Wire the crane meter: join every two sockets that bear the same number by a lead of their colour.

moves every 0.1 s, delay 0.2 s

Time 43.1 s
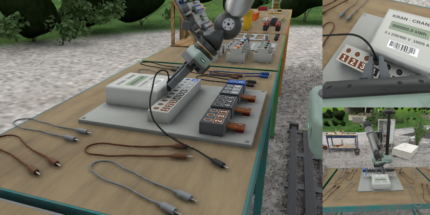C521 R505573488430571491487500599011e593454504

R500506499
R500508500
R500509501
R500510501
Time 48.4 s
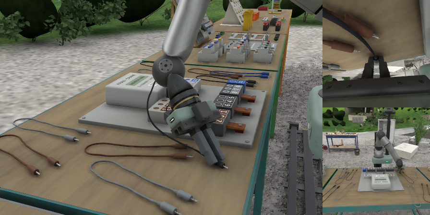C521 R530591409543570444579501562011e545480482

R500496500501500500500
R500491501502500499500
R501483504507502498500
R502476508512503497500
R504473515520505495500e522463471
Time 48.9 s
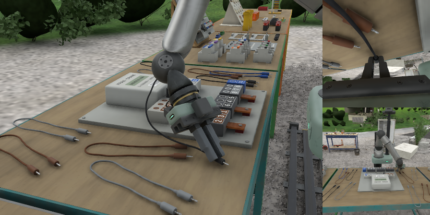C521 R530589409544571445579499562011e546478481

R505474525526507494500
R507477534530509495500
R508482541532510496500
R509486545533510498500
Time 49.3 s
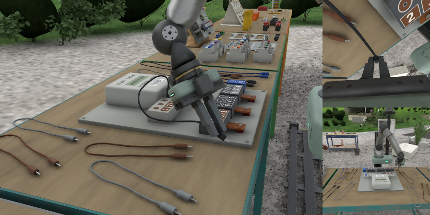C521 R532577418544583467583475549011e555462470

R509489547533511500500
R509490546532511502500
R508490545531510504500
R508489545531510507500
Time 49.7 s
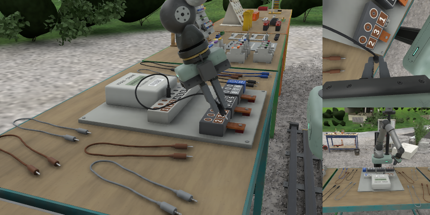C521 R535571438542591503589458517011e566451457

R509488547531510509500
R509488549531510511500
R508491549530510512500e507496492
R507499545526508512500
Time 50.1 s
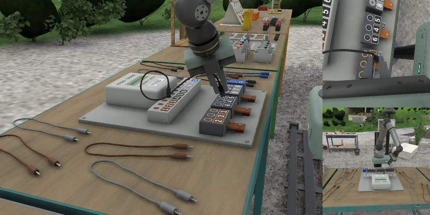C521 R538565458534586538594469484011e574446449

R506508540521505511500
R505517529515503508500
R504522518508502504500
R502518508503501502500
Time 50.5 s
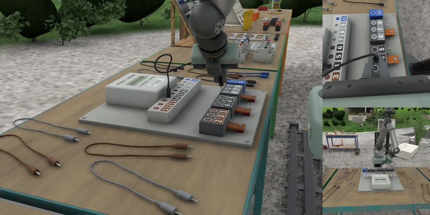C521 R541566477525574563594496467011e575446446

R501510503501500501500
R500505500
R500502500
hold
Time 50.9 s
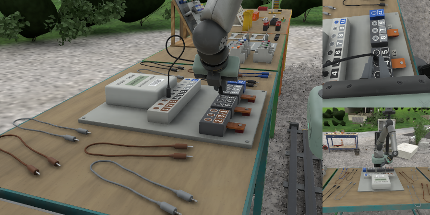C521 R541573480524571566594500466011e568450444

hold
hold
R500501500
R501503500499500500500
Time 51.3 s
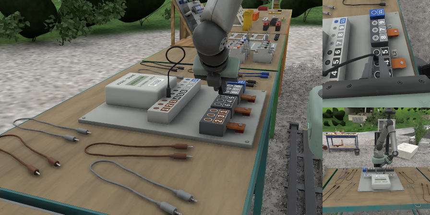C521 R541573480524571566594500466011e568450444

R501505500
R500506500
R499508499
R500509500
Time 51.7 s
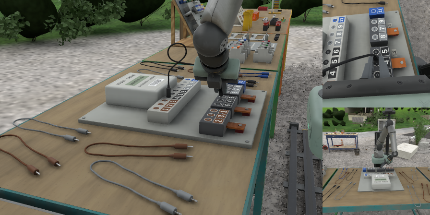C521 R542574480524572566594500466011e567451444

R500511500
R500511500
R500510500
hold
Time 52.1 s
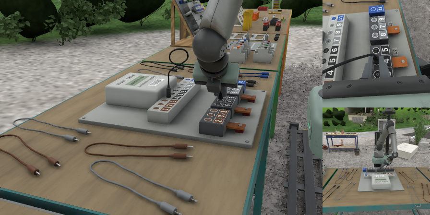C521 R542577480524571567594500466011e564453443

R500503500
R500500500
R500500500498500501500
hold
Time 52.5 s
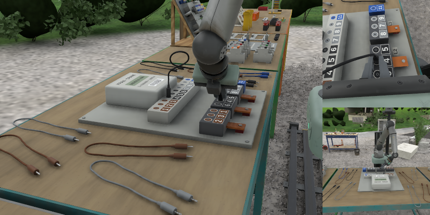C521 R542578480524571566594500466011e564453443

hold
R500500500499500500510
hold
hold
hold
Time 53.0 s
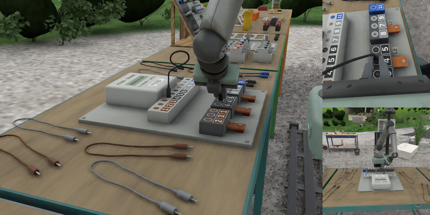C521 R542578480524572566594500466011e564453443

R500499499
R499496497
R497491493
R494484488499499499500
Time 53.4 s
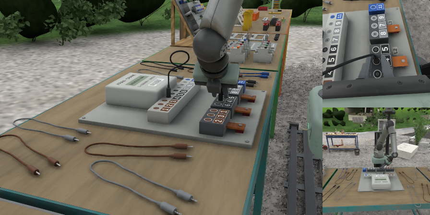C521 R542577480524572565594500466021e565452443

R490479483497497496500
R486478479494495492500
R482483476489491486500
R478490473484486481500
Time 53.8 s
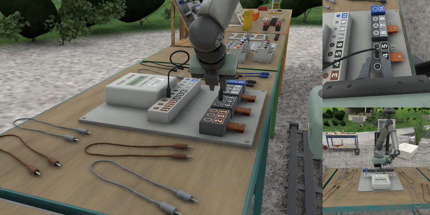C521 R538570473525573564595495469021e569449443

R475497472480483478500
R475502473478481478500e478514515
R475506473476479478500
R473507472473478478500
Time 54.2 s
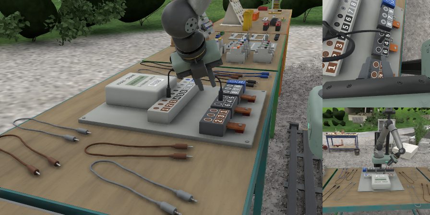C521 R528566461535579551592462496021e567451446

R473507472472478480500
R474507474472478483500
R475507473471478485500
R474508472469478487500
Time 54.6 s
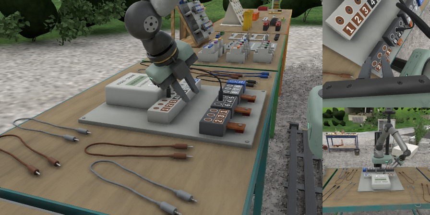C521 R518568450546582535573443538021e555460453

R475510473468478489500
R479513475468478491500
R485517479470480493500e479536519
R491519483473482494500
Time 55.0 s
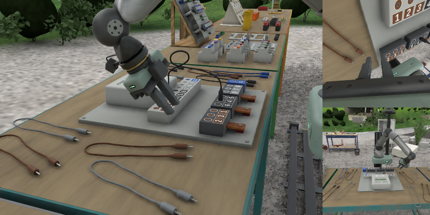C521 R506572436557582511537463585021e543473460

R495518488478486496500
R499513493486491498500
R501507497492496500500
hold
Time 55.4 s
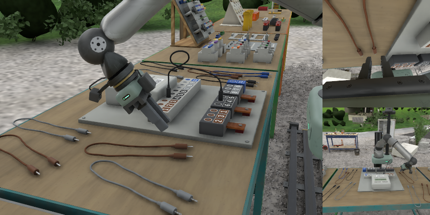C521 R503580429563577496511496599021e536487466

R500501500
hold
hold
R504503500
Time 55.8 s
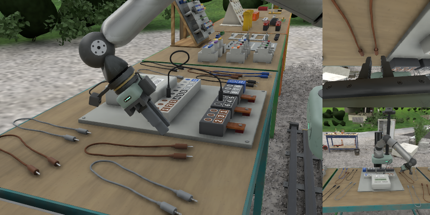C521 R503581429563577494509500600021e535489468

R508507499500500499496
R513512498
R517517498
R515517498
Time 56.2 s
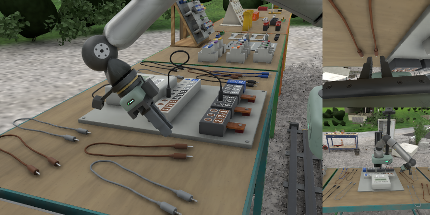C521 R505583429564577494509500600017e535489468

R510515499501501499500
R505511500
R501506500500500500500
R500502500
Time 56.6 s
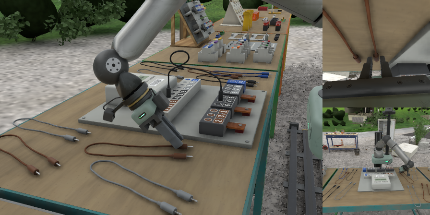C521 R511590428564576494510499599017e535490469

R500500500500500500482
R500500500
hold
hold
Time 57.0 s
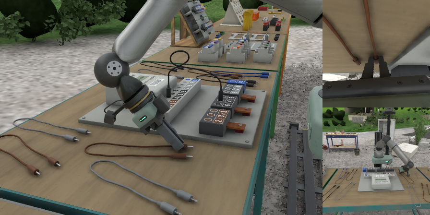C521 R511591428564576494510499599011e534491469

R500499500
R500496500
R500490501
R499481504503501501500
R498473508507503503500e511478499
R497469513514506505500e515470494
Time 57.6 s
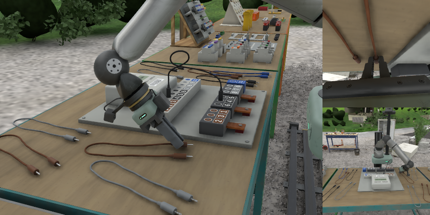C521 R511589428564576494510499599011e535490469

R497471519521508508500e518466486
R495478523527511512500
R494484526530514515500
R493488527531515518500
